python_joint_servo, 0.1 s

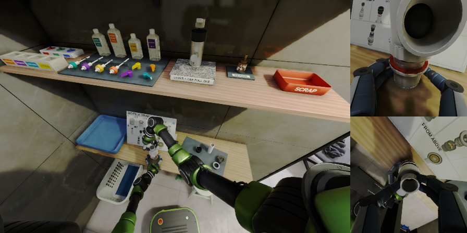R joints -29 33 64 40 -99 92, 543 118 154, -2 -2 -100, 56 -83 1, 32, tips 0 -24 145, 12 25 146, -12 26 146. L joints -6 -9 66 117 -41 -32, 539 116 27, 97 -4 -22, -4 -100 1, 51, tips 0 33 144, 12 -34 146, -12 -35 146. Torso joints 808. Base. Camera 111 -7 934, 68 -7 -73, -11 -99 0
right.servo_j([-0.512, 0.572, 1.118, 0.698, -1.730, 1.599])
right.gripper.move(0.032)
right.move_thumb(0.000, -0.024, 0.145)
right.move_index(0.012, 0.025, 0.146)
right.move_middle(-0.012, 0.026, 0.146)
left.servo_j([-0.111, -0.160, 1.155, 2.036, -0.714, -0.561])
left.gripper.move(0.051)
left.move_thumb(0.000, 0.033, 0.144)
left.move_index(0.012, -0.034, 0.146)
left.move_middle(-0.012, -0.035, 0.146)
torso.move(0.808)
base.move(0.000, 0.000, 0.000)

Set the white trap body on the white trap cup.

right.servo_j([-0.514, 0.570, 1.092, 0.689, -1.696, 1.606])
right.gripper.move(0.018)
right.move_thumb(0.000, -0.013, 0.141)
right.move_index(0.012, 0.015, 0.144)
right.move_middle(-0.012, 0.017, 0.143)
left.servo_j([-0.110, -0.158, 1.144, 2.036, -0.713, -0.564])
left.gripper.move(0.036)
left.move_thumb(0.000, 0.003, 0.135)
left.move_index(0.012, -0.009, 0.140)
left.move_middle(-0.012, -0.008, 0.139)
